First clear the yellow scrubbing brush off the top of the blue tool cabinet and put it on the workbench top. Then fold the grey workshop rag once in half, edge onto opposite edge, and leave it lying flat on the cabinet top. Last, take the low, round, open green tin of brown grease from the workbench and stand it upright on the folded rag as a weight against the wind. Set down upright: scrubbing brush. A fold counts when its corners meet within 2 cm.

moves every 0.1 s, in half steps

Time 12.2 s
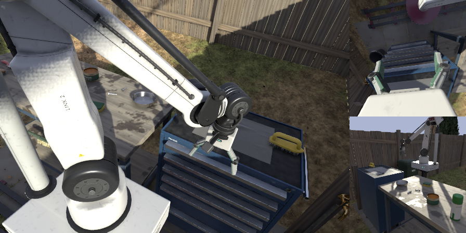C538 R545634361500600500411500545126e446505332

R500500500500500500495
R518500511500494500500
R544502529500482500488
R579504549500470500500
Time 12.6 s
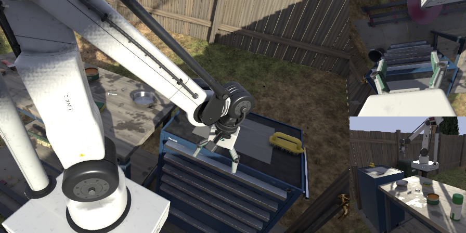C538 R549634363500600500409500541114e448505332

R602504564500460500492
R617504573500456500500
R623504578500452500492
R627506580500452500500
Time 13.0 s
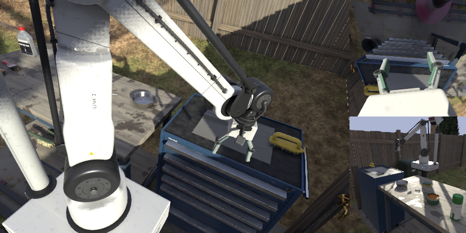C538 R567635374500600499402500518100e467505338

R628506582502452499492
R628506582502452499500
R627506580502452499492
R627506580502450499500
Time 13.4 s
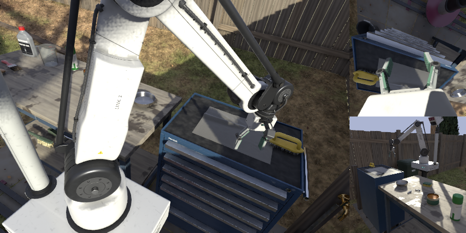C538 R587636387499600499400499491085e487509346

R627506580502450499492
R627506580502450499500
R627504580502452499496
R627504580502452499500
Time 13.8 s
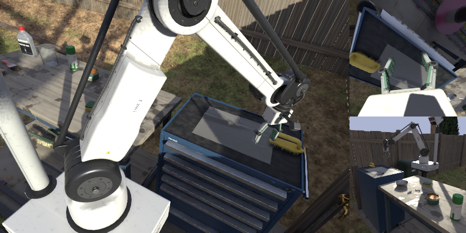C538 R607636399499600500406499465075e503516355

R627506580502452499500
R627506580500450497500
R627506580500450497500
R627506580500452497500
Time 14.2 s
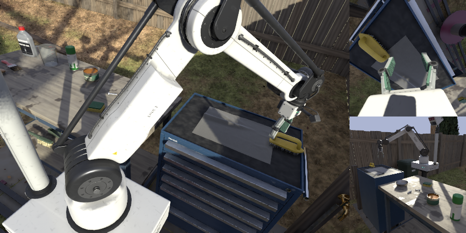C538 R627637412499600500419499441075e519527363

R627506580502452499500
R626514578502452499500
R623524578502450499500
R614544572502456499500
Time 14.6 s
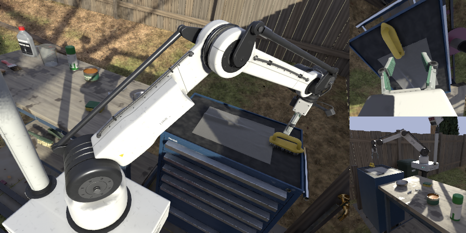C538 R647639425499600500438499422075e534543371

R601562565500462497500
R580572550500474497500
R559572536
R537556523
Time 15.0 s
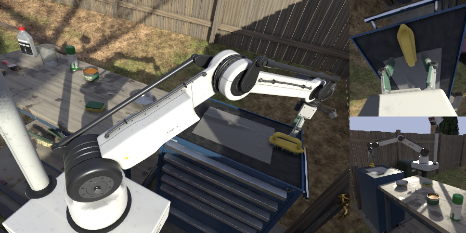C538 R659650433499600499449499414075e546562378

R521534512
hold
hold
R500502500
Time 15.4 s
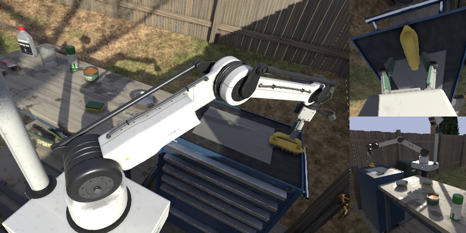C538 R661653434500600500450500414075e548567379

hold
R500500500500500500485
R495514494500496500500
R488538484500488500500
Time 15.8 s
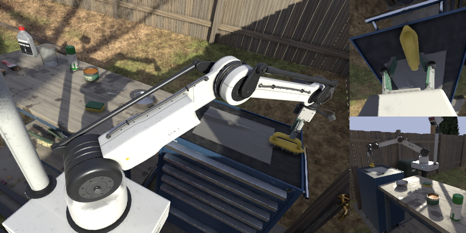C538 R660654433500600500450500413060e548566379

R486556481500486500500
R488564487
R494552495
hold
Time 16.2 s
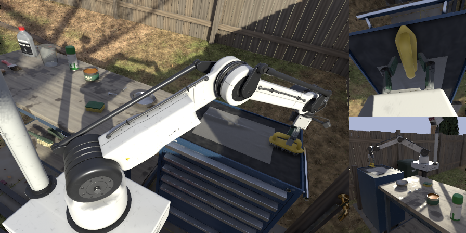C538 R659663431500600500455500411060e548566378

R499514498
R499506498500500500460
R500502500500500500460
R500502500500500500460
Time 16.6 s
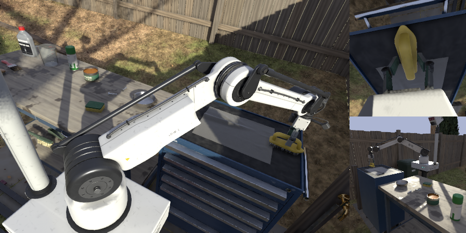C538 R659664431500600500455500411048e548567378

R500500500500500500460
R500500500500500500460
R500500500500500500472
hold
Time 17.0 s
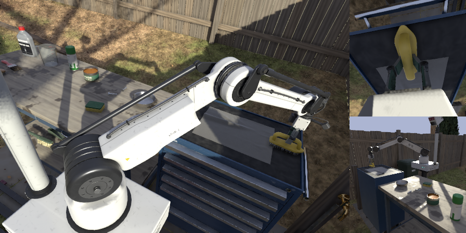C538 R659664431500600500455500411017e549567378

hold
hold
hold
R498466501
R490434503
